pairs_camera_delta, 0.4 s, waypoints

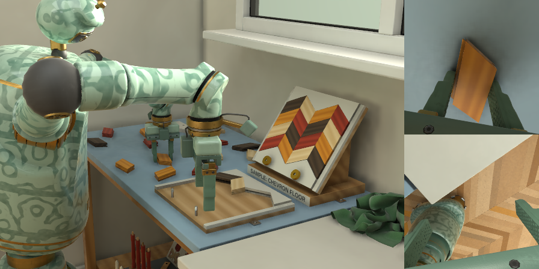R 5 112 1062, 0 96 29, 13 28 -95, 110. L -135 80 1870, 1 96 29, 97 -8 23, 43. Base. Camera 628, 0 -96 -29

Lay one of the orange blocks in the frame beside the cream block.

R: position x=+1 y=+0 z=+0 | L: position x=+10 y=-34 z=-26 rotation rx=+0.0 ry=+6.2 rz=+1.8 grip=-13 | base forward=+0 left=+0 turn_left=-0.1
